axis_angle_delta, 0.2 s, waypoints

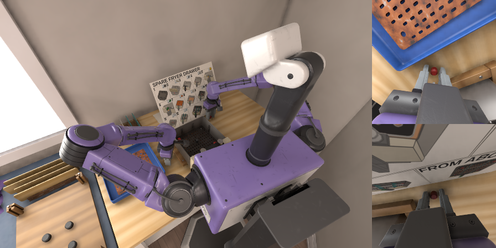R 558 -154 14, 0 0 -100, 18 -98 0, 28. L 356 191 14, 0 0 -100, 86 -51 0, 27. Base. Camera -137 299 796, 64 -26 -72, -39 -92 -1

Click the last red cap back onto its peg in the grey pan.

right position: 0.0 0.0 0.0; gripper: 0.0
left position: 0.0 0.0 0.0; gripper: 0.0
base: 0.0 0.0 0.0
